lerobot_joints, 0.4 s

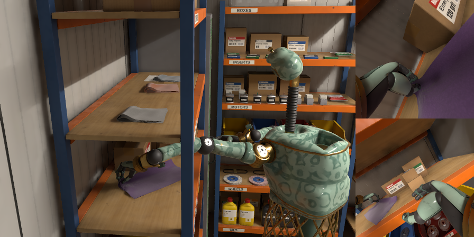R joints 74 15 100 125 14 50 -33, 315 176 1233, -18 96 -21, 98 18 0, 44, tips 12 11 104, 18 68 105, 3 68 105. L joints 126 53 -76 35 98 -60 -90, 355 655 1200, 26 28 -92, -92 -22 -32, 0, tips 12 -38 102, 18 -48 105, 4 -48 104. Torso joints 836. Camera -743 1250 1856, 74 -59 -31, -62 -78 -1
{"right_j1.pos": 74.0, "right_j2.pos": 14.6, "right_j3.pos": 99.6, "right_j4.pos": 125.1, "right_j5.pos": 14.4, "right_j6.pos": 50.0, "right_j7.pos": -33.4, "right_grip.pos": 55, "right_thumb_x.pos": 12.3, "right_thumb_y.pos": 11.2, "right_thumb_z.pos": 104.0, "right_index_x.pos": 17.9, "right_index_y.pos": 68.1, "right_index_z.pos": 105.3, "right_middle_x.pos": 3.5, "right_middle_y.pos": 68.3, "right_middle_z.pos": 105.0, "left_j1.pos": 125.8, "left_j2.pos": 52.9, "left_j3.pos": -76.0, "left_j4.pos": 35.3, "left_j5.pos": 97.6, "left_j6.pos": -60.3, "left_j7.pos": -89.8, "left_grip.pos": 0, "left_thumb_x.pos": 12.4, "left_thumb_y.pos": -37.5, "left_thumb_z.pos": 102.4, "left_index_x.pos": 17.6, "left_index_y.pos": -47.6, "left_index_z.pos": 105.1, "left_middle_x.pos": 4.0, "left_middle_y.pos": -48.0, "left_middle_z.pos": 103.9, "t1.pos": 835.5}

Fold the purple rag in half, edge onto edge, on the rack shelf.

{"right_j1.pos": 74.0, "right_j2.pos": 14.5, "right_j3.pos": 99.6, "right_j4.pos": 125.0, "right_j5.pos": 14.4, "right_j6.pos": 50.0, "right_j7.pos": -33.4, "right_grip.pos": 56, "right_thumb_x.pos": 12.4, "right_thumb_y.pos": 10.9, "right_thumb_z.pos": 104.0, "right_index_x.pos": 17.9, "right_index_y.pos": 68.3, "right_index_z.pos": 105.3, "right_middle_x.pos": 3.5, "right_middle_y.pos": 68.4, "right_middle_z.pos": 105.0, "left_j1.pos": 126.0, "left_j2.pos": 52.6, "left_j3.pos": -75.7, "left_j4.pos": 35.7, "left_j5.pos": 97.9, "left_j6.pos": -59.7, "left_j7.pos": -89.7, "left_grip.pos": 0, "left_thumb_x.pos": 14.4, "left_thumb_y.pos": -49.6, "left_thumb_z.pos": 97.5, "left_index_x.pos": 16.6, "left_index_y.pos": -36.6, "left_index_z.pos": 101.1, "left_middle_x.pos": 3.7, "left_middle_y.pos": -45.0, "left_middle_z.pos": 102.3, "t1.pos": 835.5}
